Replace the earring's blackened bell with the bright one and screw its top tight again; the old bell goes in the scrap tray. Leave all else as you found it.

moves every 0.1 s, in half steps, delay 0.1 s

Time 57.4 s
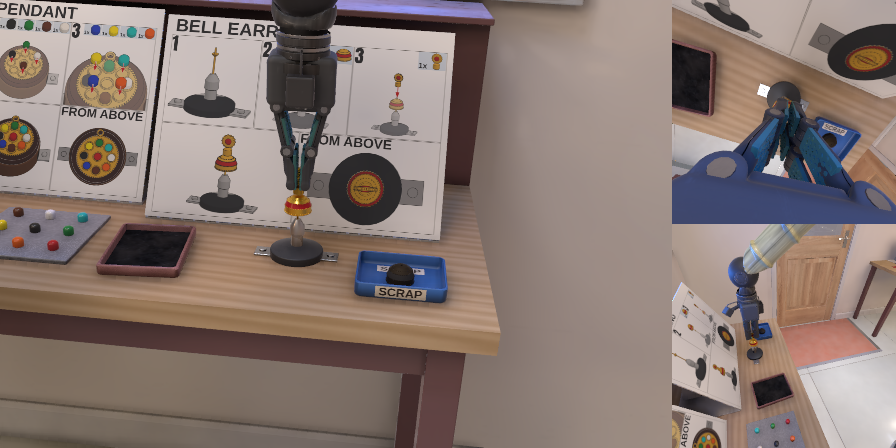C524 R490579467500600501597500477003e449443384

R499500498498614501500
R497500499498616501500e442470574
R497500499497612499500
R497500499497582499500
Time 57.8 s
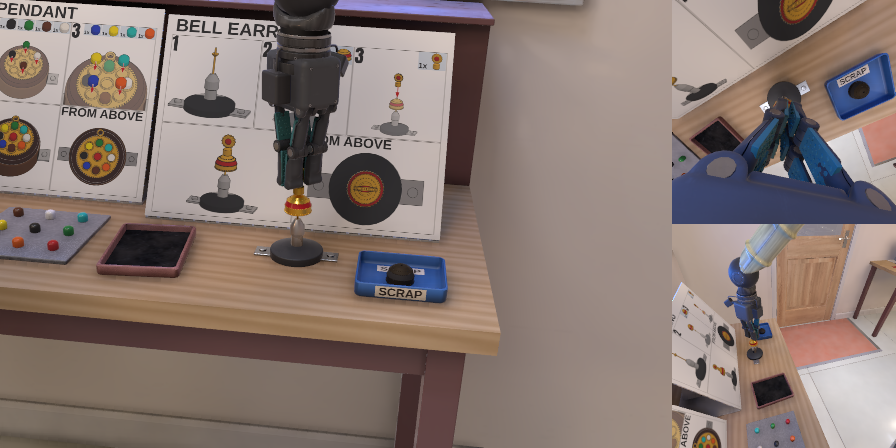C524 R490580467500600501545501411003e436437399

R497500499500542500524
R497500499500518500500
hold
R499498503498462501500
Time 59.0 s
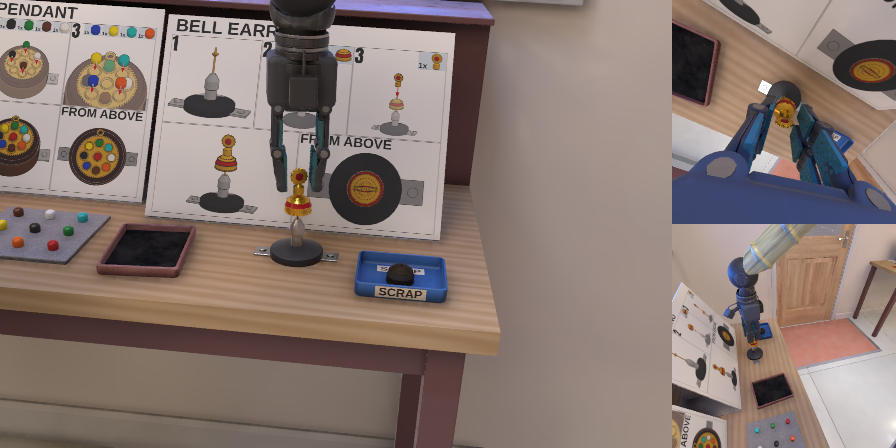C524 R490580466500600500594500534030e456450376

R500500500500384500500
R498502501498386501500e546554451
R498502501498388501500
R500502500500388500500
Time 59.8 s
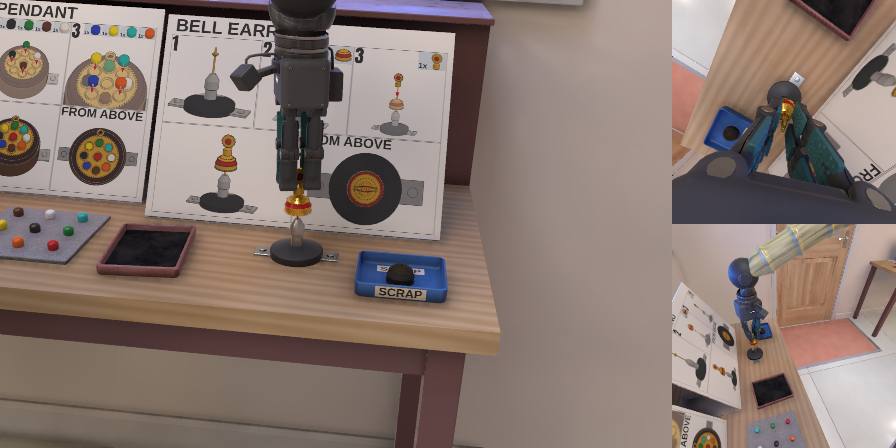C524 R490580466500600500475500597003e470469360

R498498501500570500500
R498498501500602500500e475460529
R500498500500610500500
R500498500500612500500
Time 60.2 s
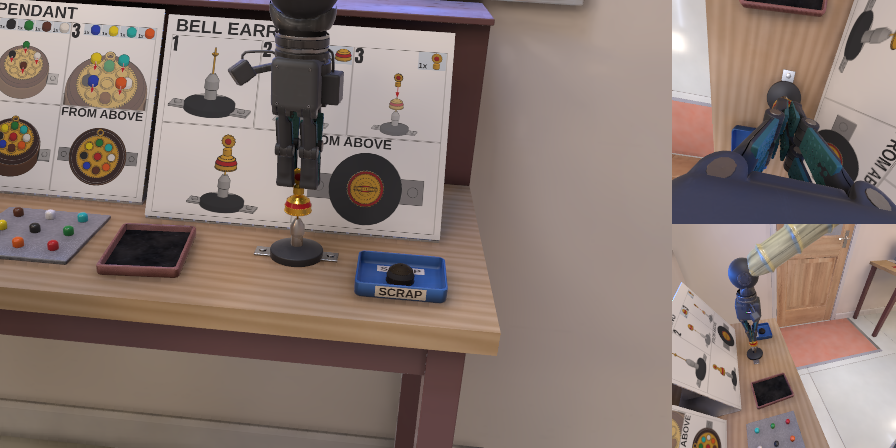C524 R490580467500600500539500592003e465461365

R500498500500614500500e461448546
R500498500499616498500
R499498498499616498500e454448554
R499498498499616498500
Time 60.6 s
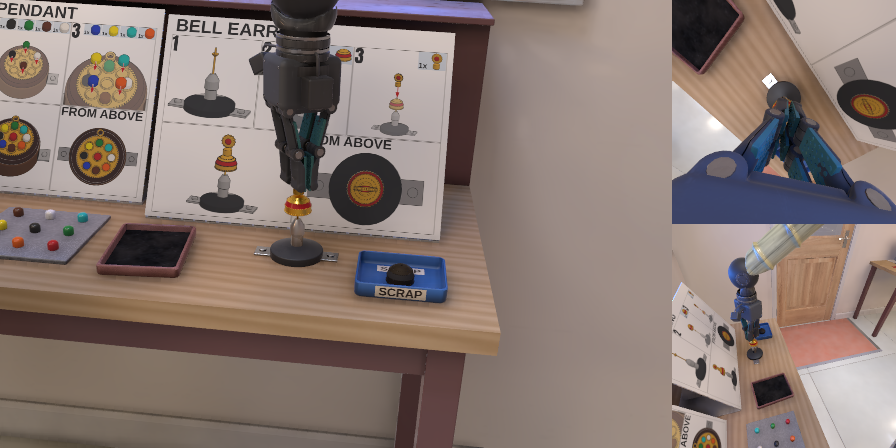C524 R490580467500600501596500529003e456450376

R499498498498616501500
R499498498498616501500
R499498498497616499500
R497498499497616499500e439466573
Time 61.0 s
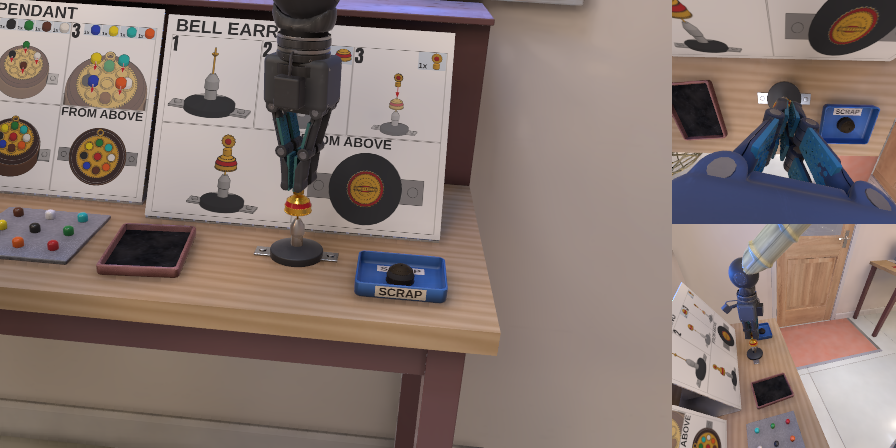C524 R490580467499600501583501445003e444441390

R497496499497616499500
R499496498500596500500
R497496499499558498500
R499496498497526499500
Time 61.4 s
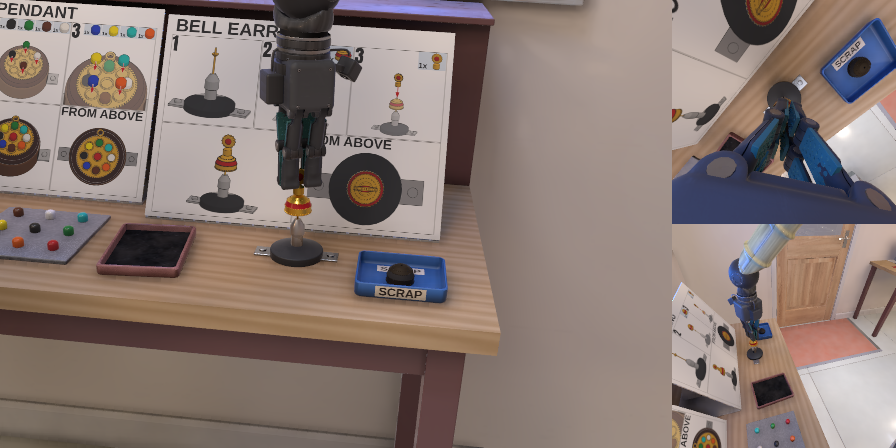C524 R490580467500600501530500404003e434436402

hold
R498496501500500500500
hold
hold
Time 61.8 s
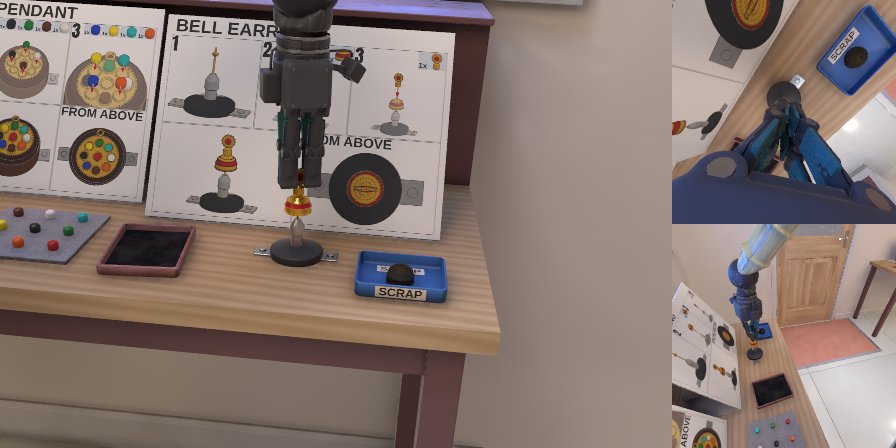C524 R490580467500600500526500403003e433436403

R497496499500500500524
R497496499500494500500
R500498500500454500500
R500502500498408501500
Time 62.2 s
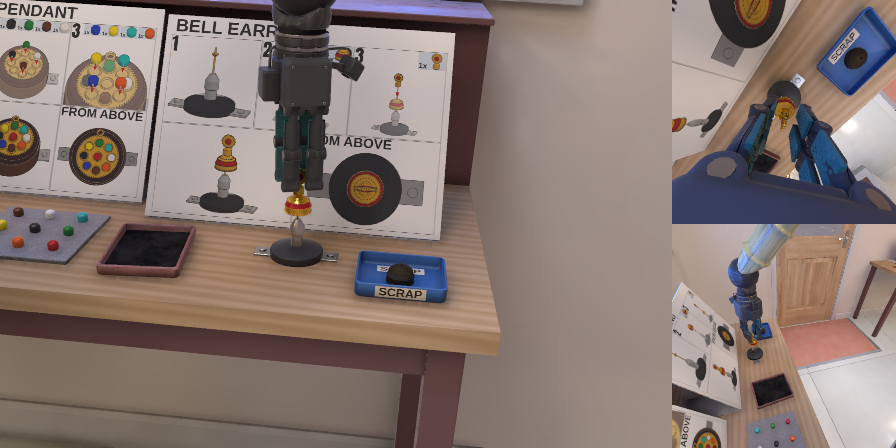C524 R490579467500600500540500408030e435437400

R502502499498386501500e562528425
R500500500500382500500
R500500500500382500500
R498502501500382500500
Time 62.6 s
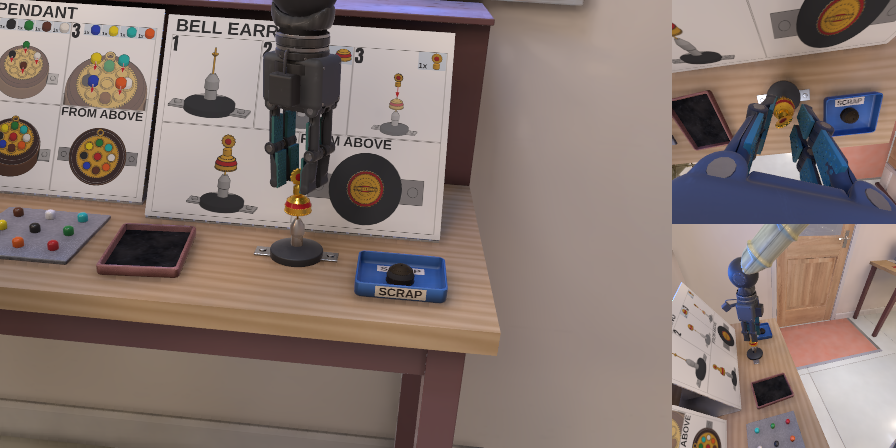C524 R490579466500600500596500472030e448443385

R498502501500382500500
R500500500498384501500e555552437
R500500500498384501500
R500502500501382502500
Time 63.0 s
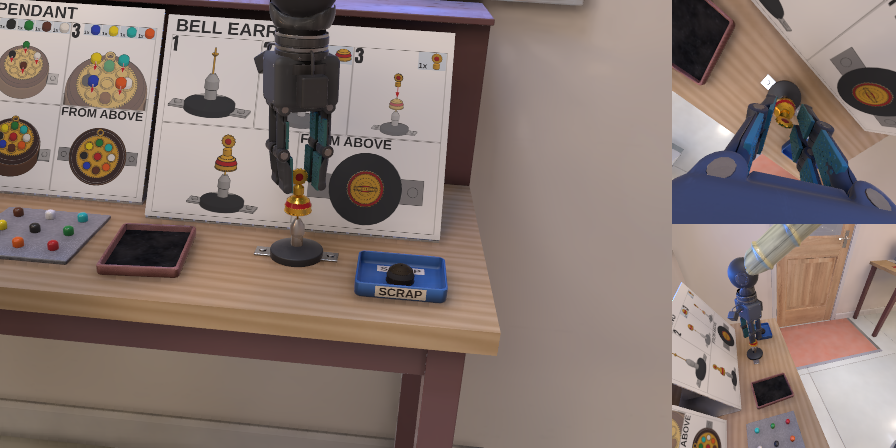C524 R490580466500600500582500557030e460454371

R498500501501386502500
R498500501500388500500e536550461
R499500503500390500500
R500502500500392500470e531548468
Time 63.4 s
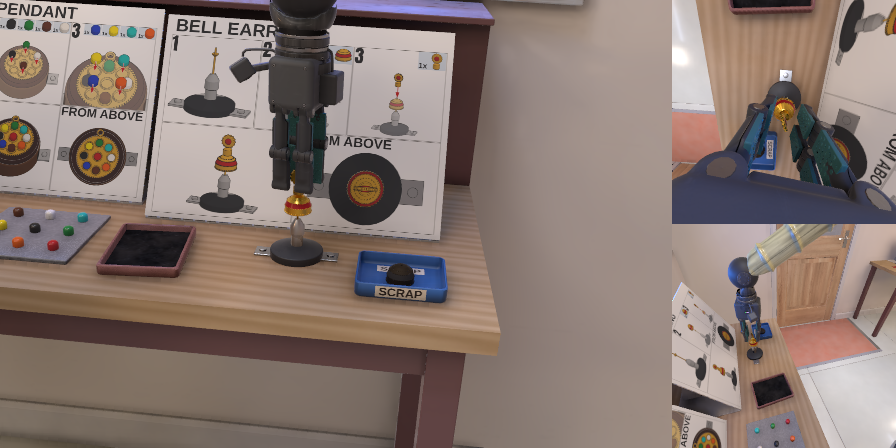C524 R490580467500600500510500599030e468465363

R500500500500422500500
R498500501500466500500
R498500501500522500500
R498500501500576500500e482472518
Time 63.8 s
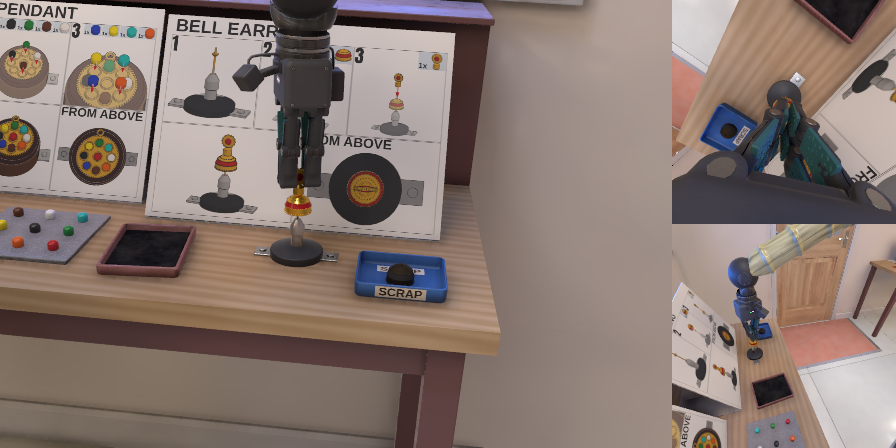C524 R490580466500600500483500599003e470468360

R498500501500604500500
R498500501500610500500
R498500501500614500500e464450539
R498500501500616500500
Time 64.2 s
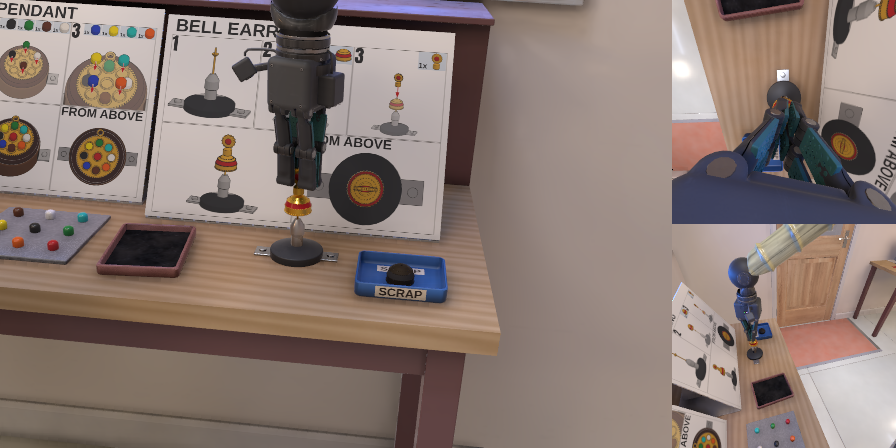C524 R490580466500600500560500580003e463458367

R498500501500614500500
R498500501499614498500e455450553
R498500501497616499500
R498500501498616501500
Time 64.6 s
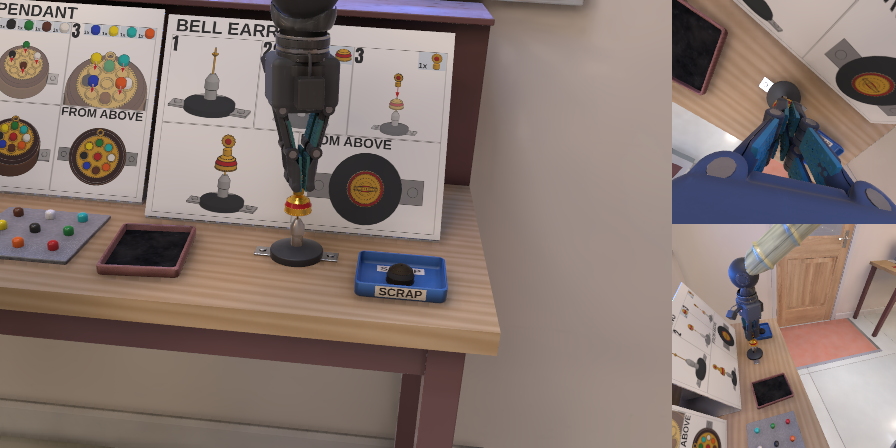C524 R490580466500600500600500505003e454448378

R498498501500616500500
R498498501499616498500
R500498500497614499500e441466572
R500498500498616501500
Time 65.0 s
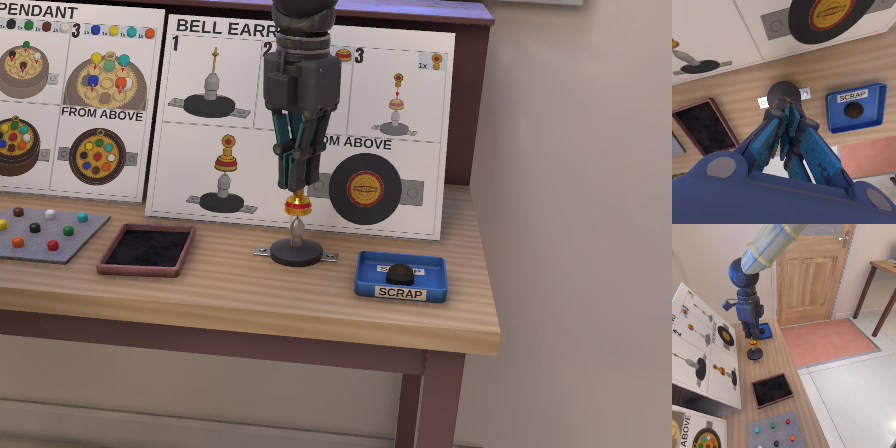C524 R490580466500600500568501426003e442439393

R500498500500594500500
R500498500499554498500
R500498500499522498524
R500498500499508498500
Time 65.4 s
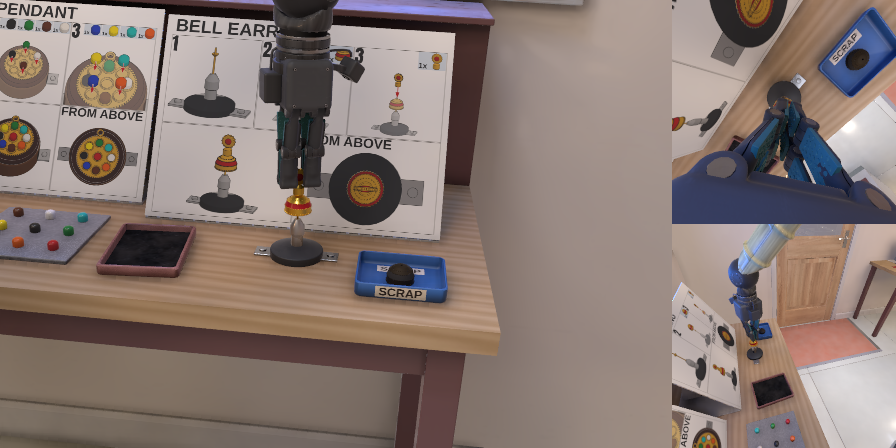C524 R490580467500600500527500404004e434437402

R500498500500478500500
R498500501500428500500
R500500500500394500500e557524432
R500502500500382500500
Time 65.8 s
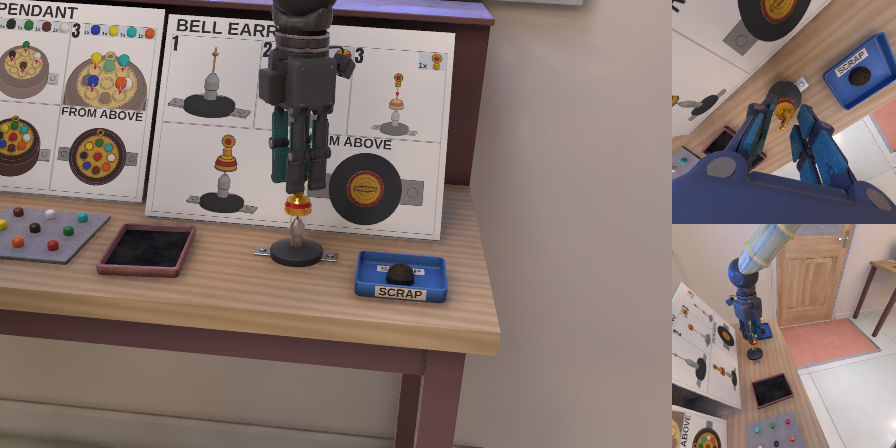C524 R490580467500600500566500425030e441439394

R500500500500382500500
R500500500500382500500e559542431
R500500500500382500500
R500502500500384500500e554550440
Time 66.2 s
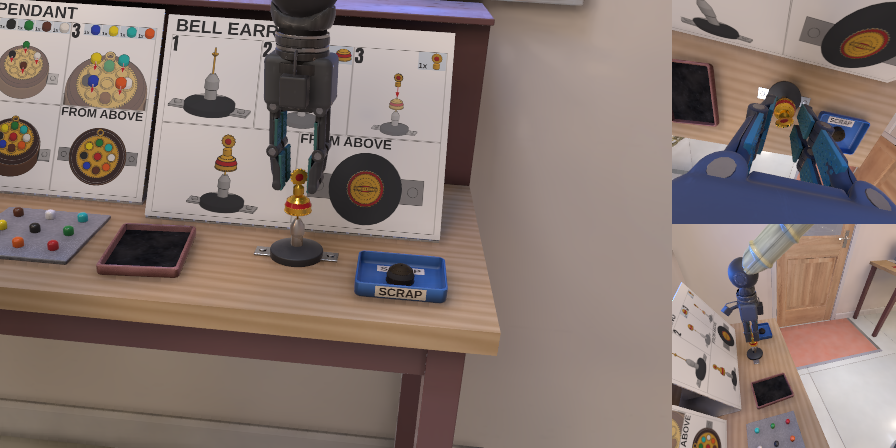C524 R490580467500600500600500506030e453448379

R498502501500384500500
R498500501500384500500e547552448
R500500500500384500500
R500500500500386500500e539552457
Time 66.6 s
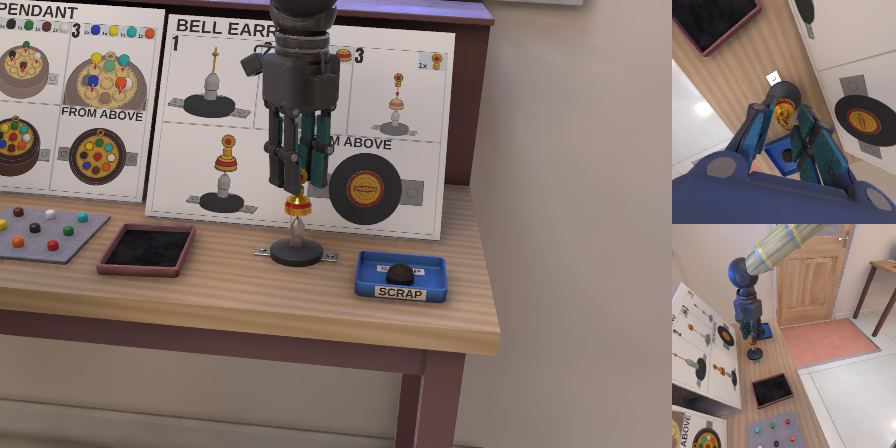C524 R490580466500600500559500581030e464459367

R498502501500388500500
R498500501500390500500e531550468
R498500501500406500470
R500500500500444500500
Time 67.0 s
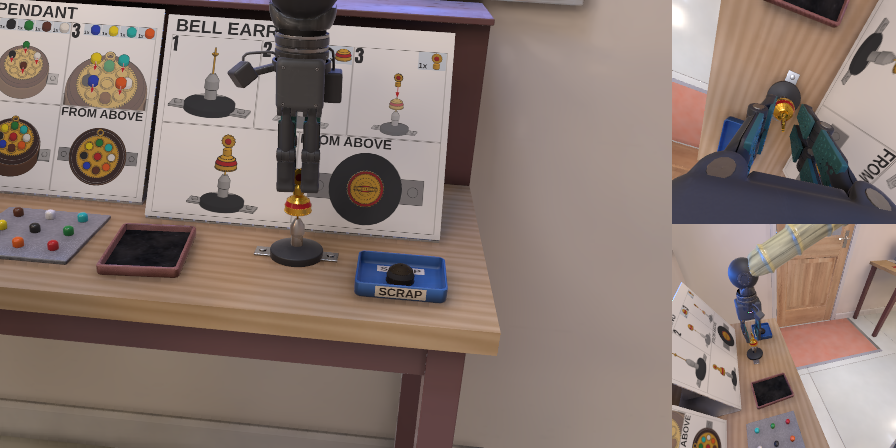C524 R490580467500600500483500599024e470469360

R500500500500492500500
R498500501500550500500e490482512
R498500501500592500500
R498500501500608500500e472456533
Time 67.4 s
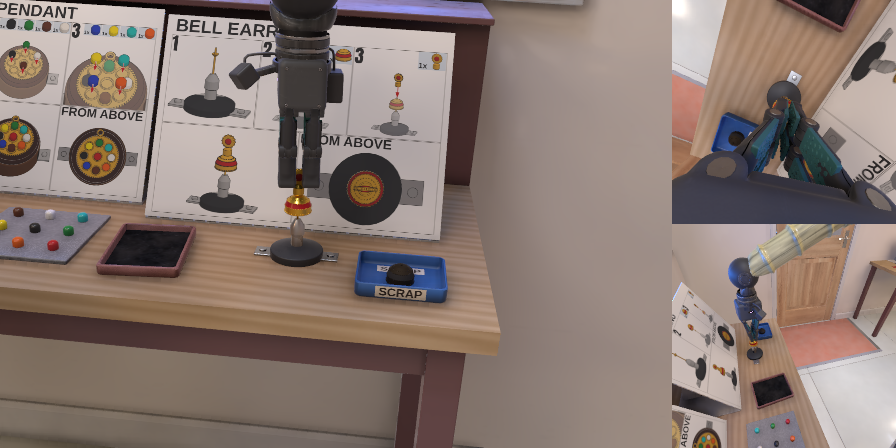C524 R490580466500600500511500599003e468465362

R498500501500612500500
R500500500500614500500
R500500500500614500500e461450546
R500500500498614501500
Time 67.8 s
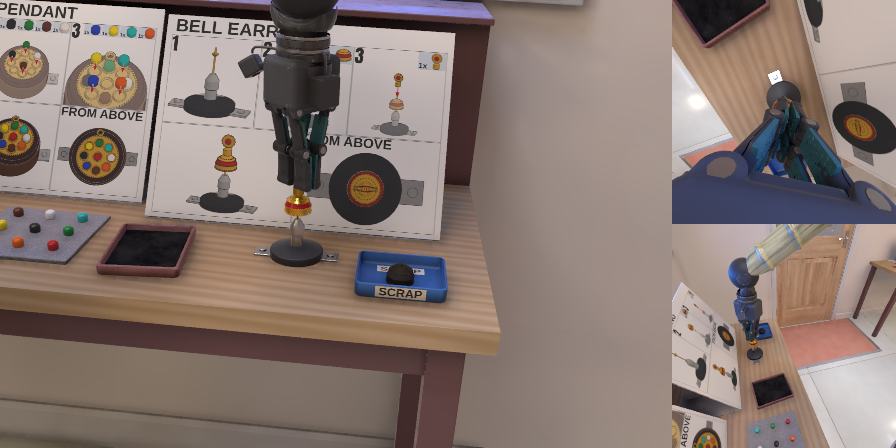C524 R490580467500600501582500557003e461455370

R500500500497616499500e453452556
R500500500499616498500
R500498500499614498500
R500498500499614498500
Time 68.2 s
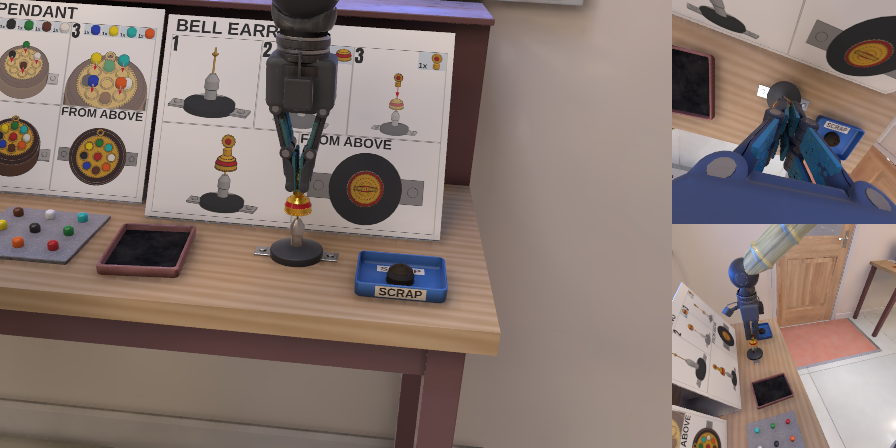C524 R490580467500600501596501473003e450445383

R500498500497616499500e442462571
R498498501498616501500
R500498500500608500500
R500498500499574498500
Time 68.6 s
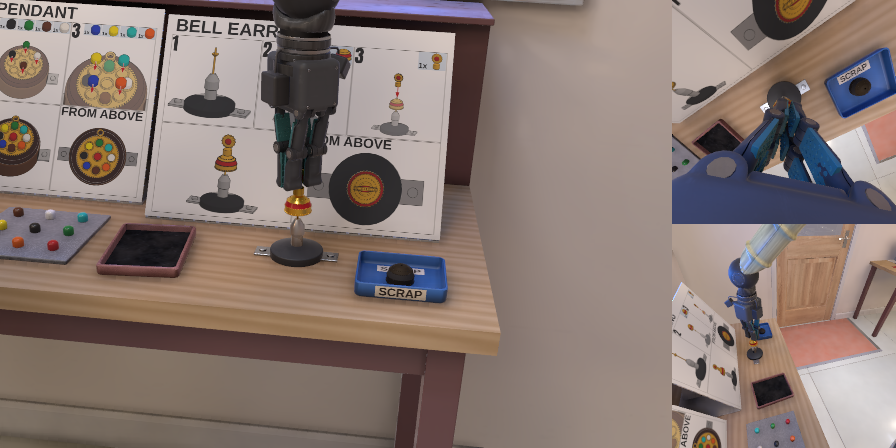C524 R490580467499600501542501409003e438438397

R500498500497538499500
hold
R500498500500502500500
hold
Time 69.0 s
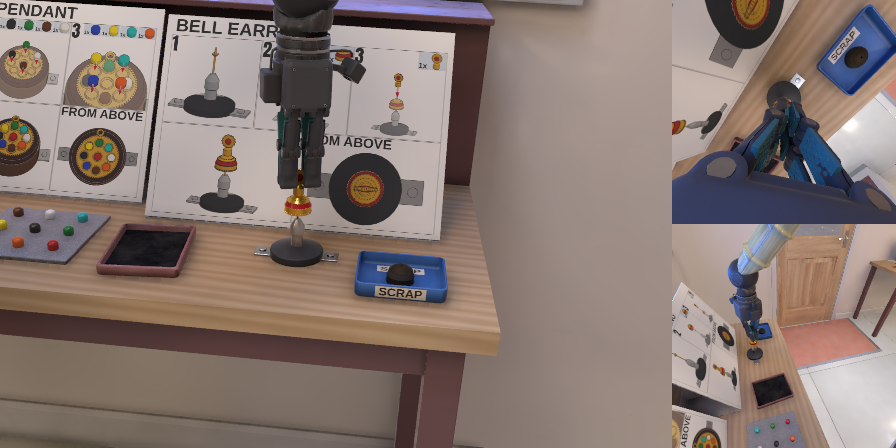C524 R490580467500600500526500404003e435437401

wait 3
R498496501
hold
hold
R498496501500502500524
R498496501500496500500
R500498500500454500500
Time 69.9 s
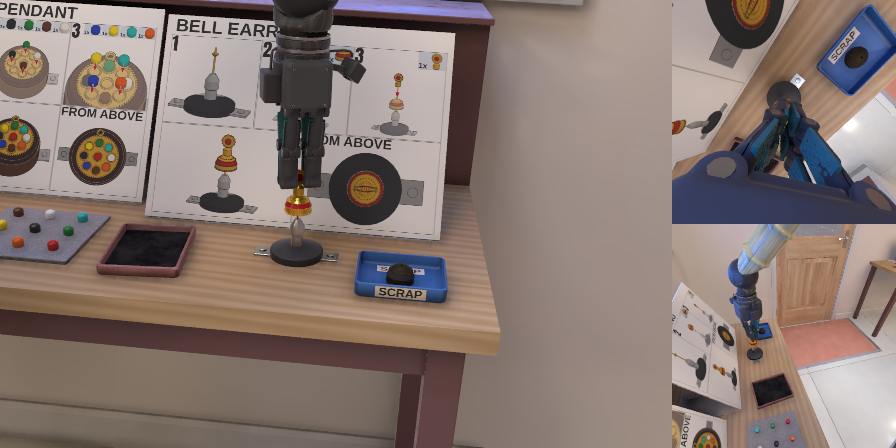C524 R490580467500600500526500403019e435437401

R500502500500406500500
R501502497500386500500e562530425
R499500498498382501500
R498500501500382500500
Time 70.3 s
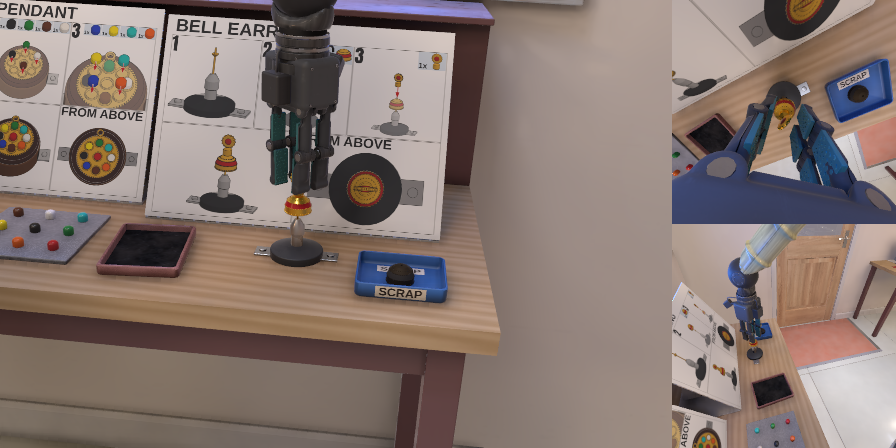C524 R490580466500600500581500442030e447442387

R499500503500384500500
R500502500500384500500e555550437
R500502500500382500500
R500500500498382501500
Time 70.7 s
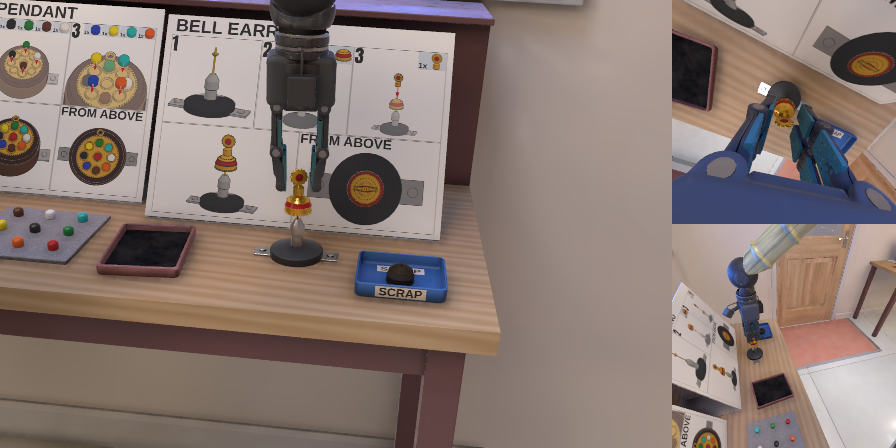C524 R490580467500600500596500527030e458452373

R498500501498384501500e545552452
R498500501500386500500
R500502500500388500500
R500500500500390500500e533552464
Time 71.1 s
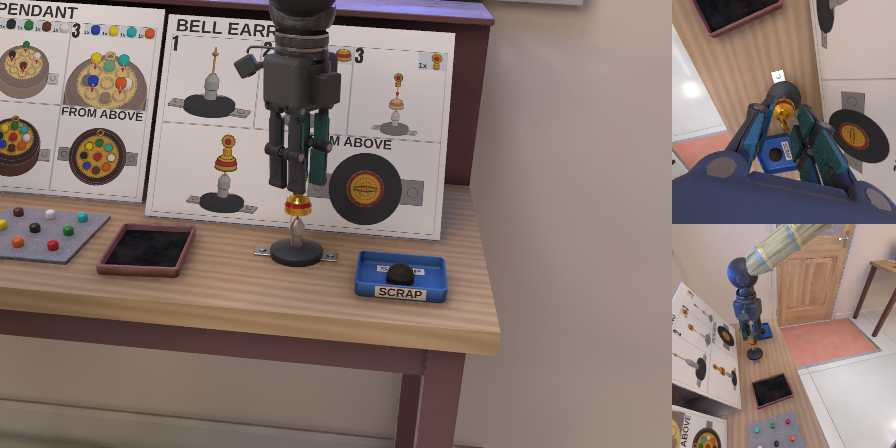C524 R490579467500600500540500592030e467463364

R498500501500394500470
R500502500501424502500
R498500501500464500500
R498498501500522500500
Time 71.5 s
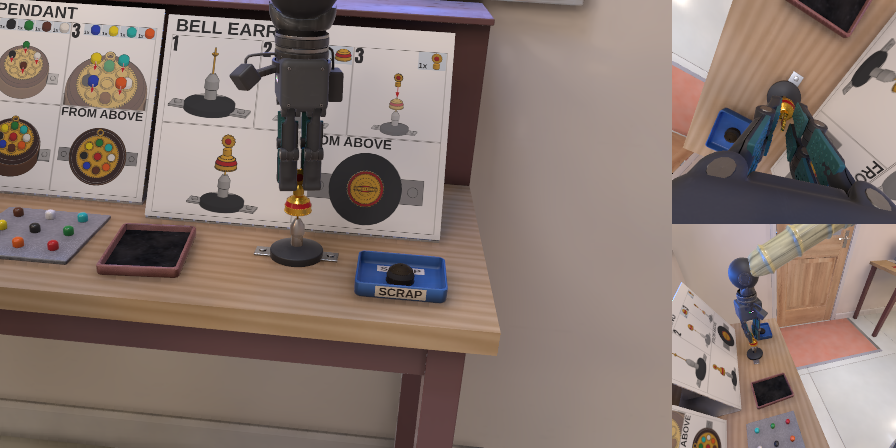C524 R490580466500600501476500597003e471470359

R498498501500576500500e485472519
R498498501500604500500
R498498501500610500500
R498498501500612500500e466454538
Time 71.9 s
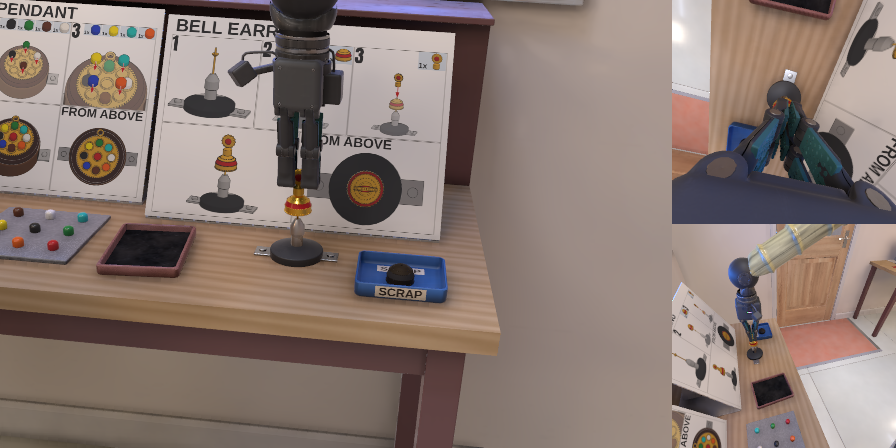C524 R490580466500600500532499595003e466462365

R498498501500614500500
R498498501500614500500
R498498501500616500500e457450552
R498498501497616499500
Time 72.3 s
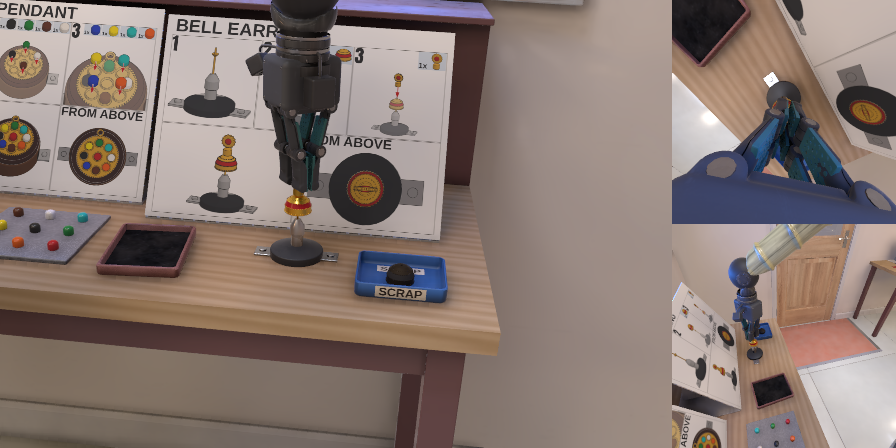C524 R490580467500600501593500537003e458451374

R498498501498614501500
R498498501499614498500e446456565
R498498501499616498500
R498498501500616500500
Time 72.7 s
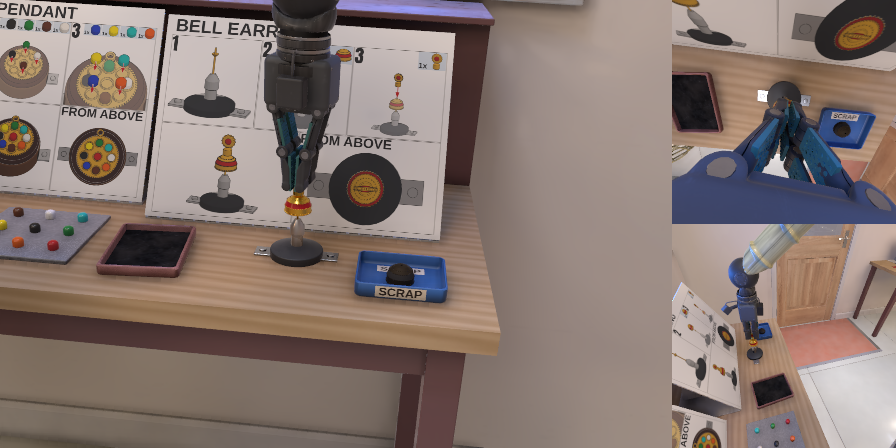C524 R490580467500600500588500453003e446442387

R498496501500616500500
R500496500497594499500
R500496500497554499500
R500496500500522500524
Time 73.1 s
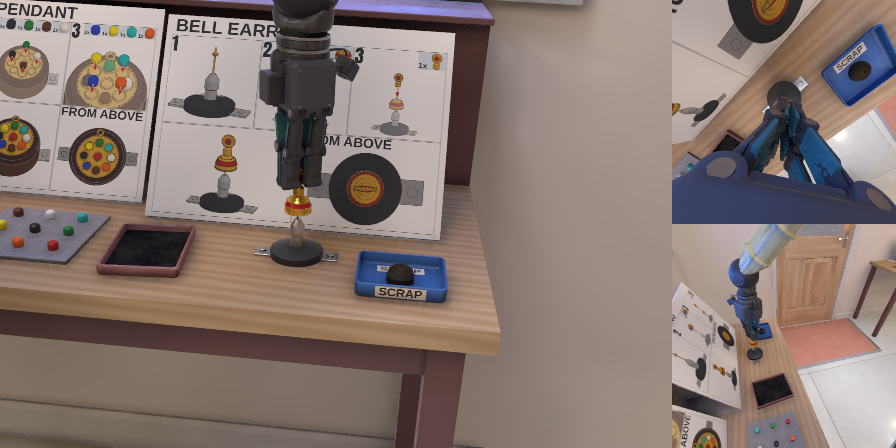C524 R490580467500600500532500405003e436437400

R500496500500510500500
R498498501500478500500e513504482
R498500501500426500500
R502502499500392500500
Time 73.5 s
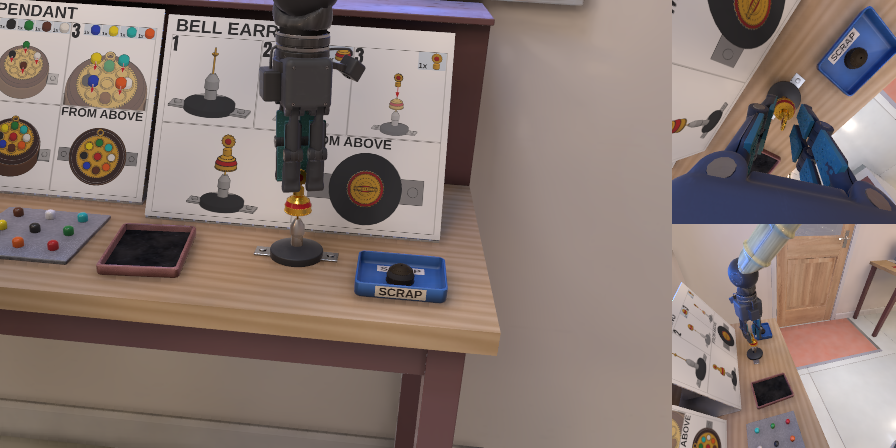C524 R489580467500600500539500408030e439438396

R502502499498384501500e559534428
R498500501498384501500
R498500501500382500500
R500500500500382500500
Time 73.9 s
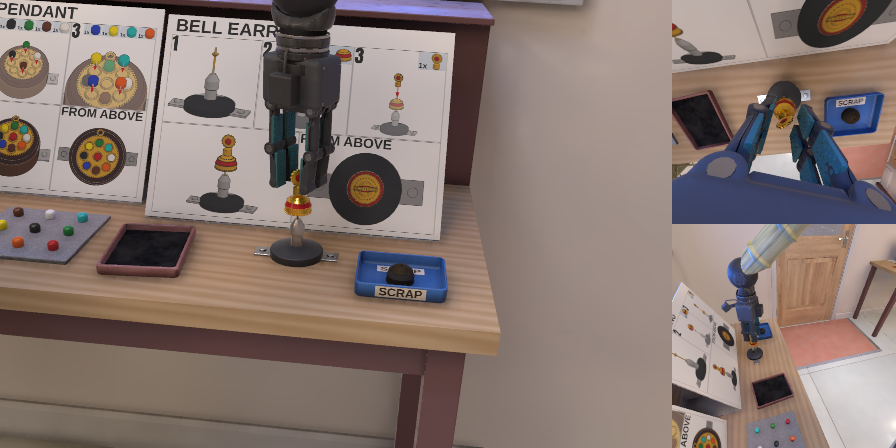C524 R490580467500600500596500472030e452446381

R500500500500384500500e553550438
R498500501500384500500
R500502500500386500500
R500502500500388500500e540552456
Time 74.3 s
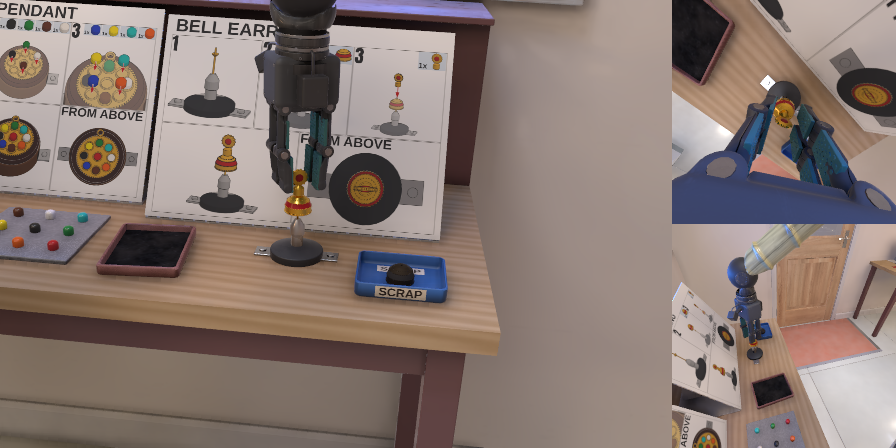C524 R490580467500600500582500557030e462457369

R498500501500388500500
R498500501498390501500
R498500501498392501500e531550468
R498502501500404500470
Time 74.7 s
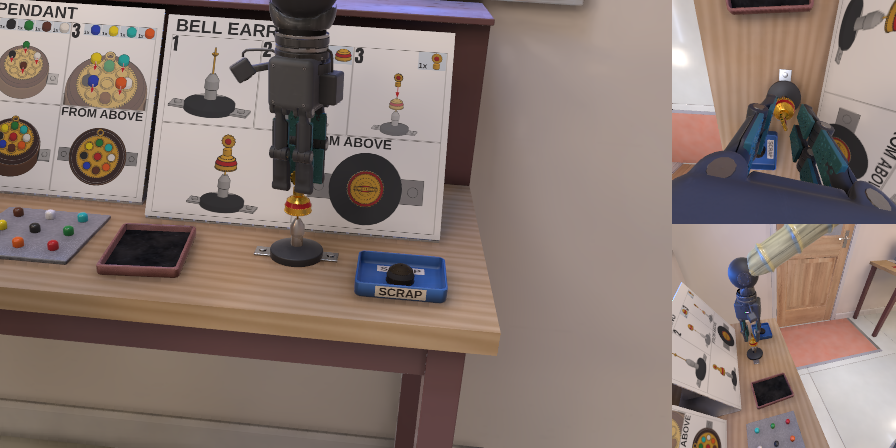C524 R490579467500600500512500599030e469467361

R500502500501438502500
R500500500500474500500
R498500501500494500500
hold
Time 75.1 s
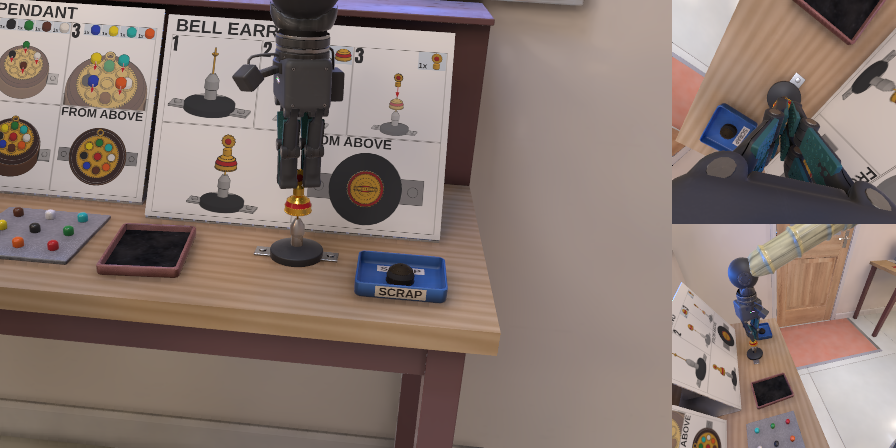C524 R490580466500600500473500596003e471471359

hold
hold
hold
R498500501500544500500
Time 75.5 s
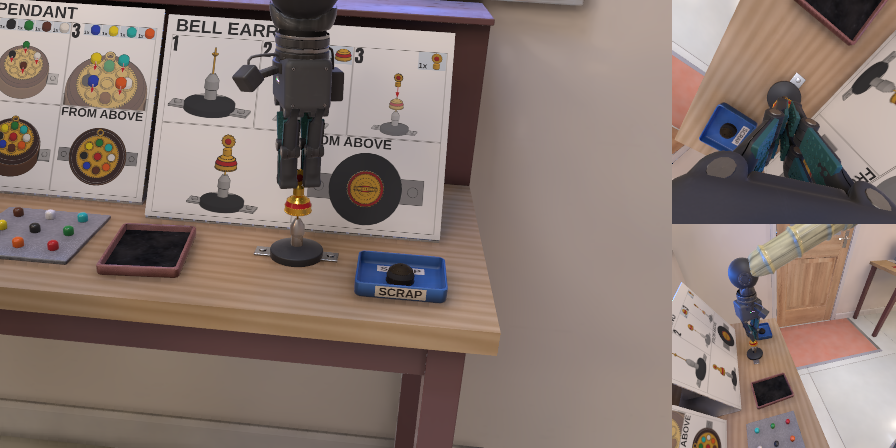C524 R490580466500600500474500596003e471471359

R498500501500588500500e482466521
R498500501500602500500
R498500501500602500500
R498500501500604500500e470456534
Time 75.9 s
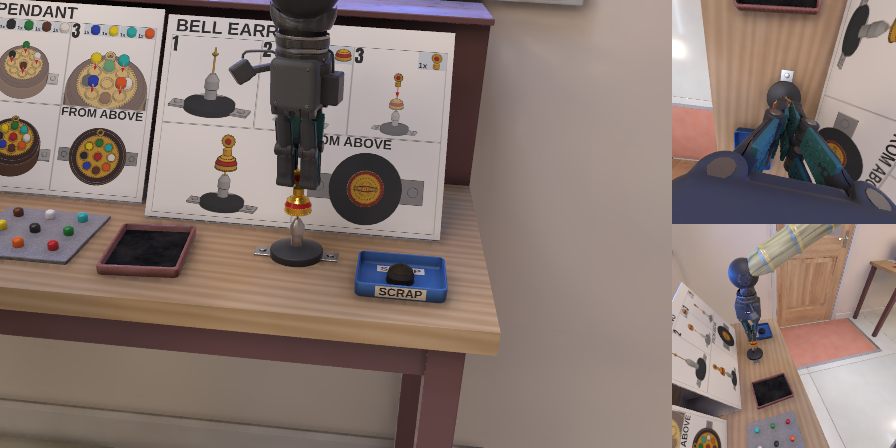C524 R490580467500600501543500590003e466462364

R498498501500604500500
R500498500500604500500
R500498500500604500500e462456545
R498498501497604499500
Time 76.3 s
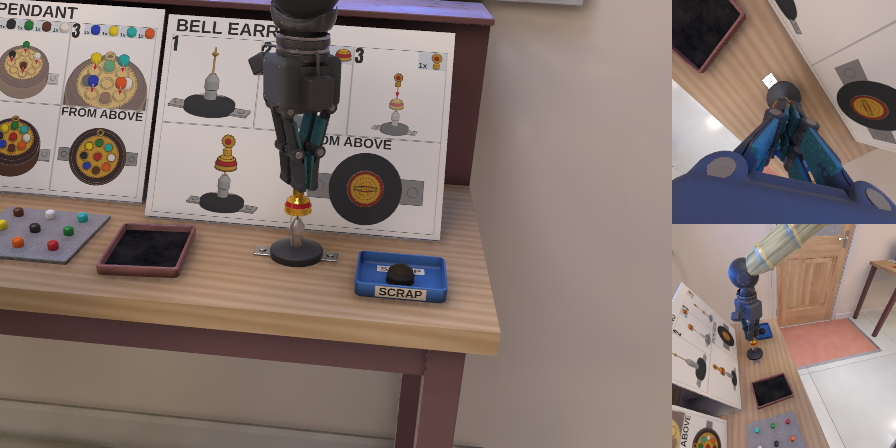C524 R490580467500600501594500533003e459453373

R498498501497602499500
R498498501499602498500e455460553
R498498501499602498500
R500498500500602500500
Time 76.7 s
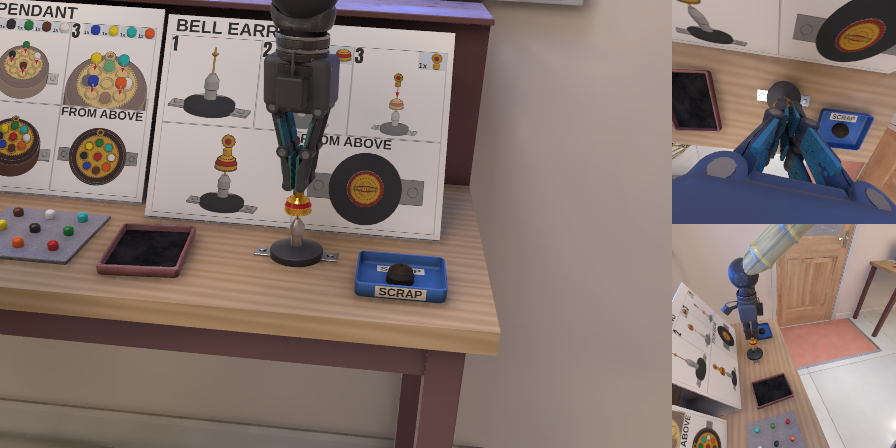C524 R490580467500600500590500457003e449444384

R498498501500604500500
R498498501500604500500
R498496501499598498500
R498496501497576499500e460484548
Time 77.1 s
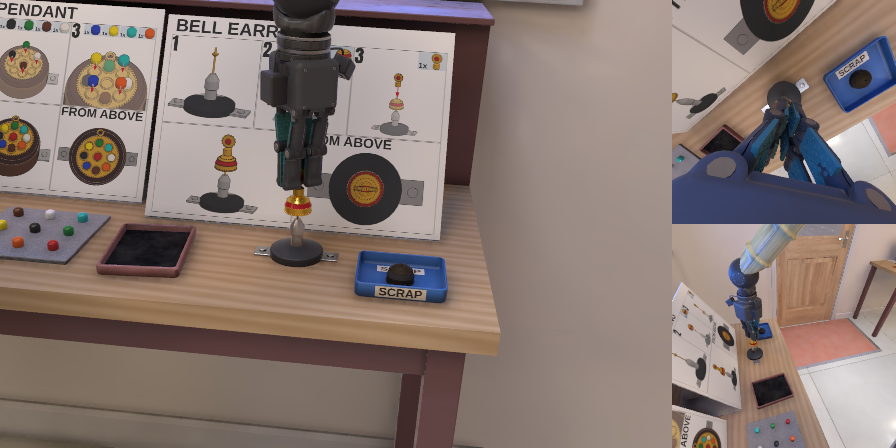C524 R490580467500600501534501406003e438438398

R498496501500550500500
R498496501500538500500
R498496501500536500500
R498496501500536500500
